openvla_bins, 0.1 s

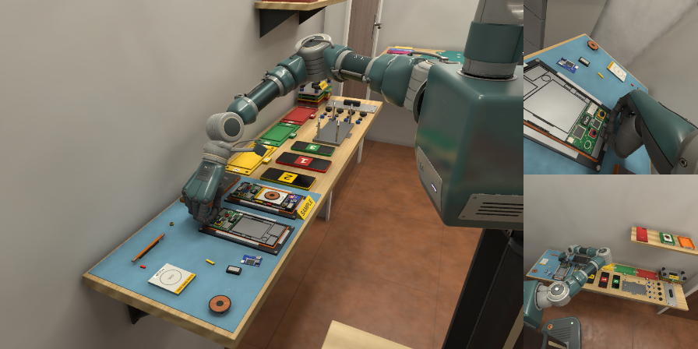R -121 111 872, -2 88 47, -43 42 -80, 0, tips 18 38 104, 20 50 103, 7 44 68, -10 41 61, -21 40 55. Base. Camera 1325, 0 -88 -48

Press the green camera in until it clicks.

127 120 122 128 128 128 0 128 127 128 128 129 128 128 128 128 128 128 128 128 128 128 128 128 128
